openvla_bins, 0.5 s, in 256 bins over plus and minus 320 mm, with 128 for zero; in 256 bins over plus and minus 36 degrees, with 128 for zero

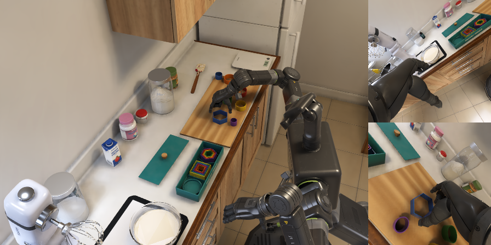R 184 -58 1883, 6 73 68, -99 -2 11, 59, tips 15 -4 125, 15 97 125, 6 44 74, -10 40 66, -22 39 60. L 199 312 1178, 6 73 69, 90 26 -35, 96, tips 15 12 123, 21 -106 124, 4 -106 125, -13 -107 122, -28 -104 102. Base. Camera 1331, -6 -72 -69

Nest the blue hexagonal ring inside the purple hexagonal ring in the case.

129 135 135 130 128 128 157 128 128 128 128 128 128 128 128 128 128 128 128 128 128 128 128 128 128 128 128 128 255 128 128 128 128 128 128 128 128 128 128 128 128 128 128 128 128 128 128
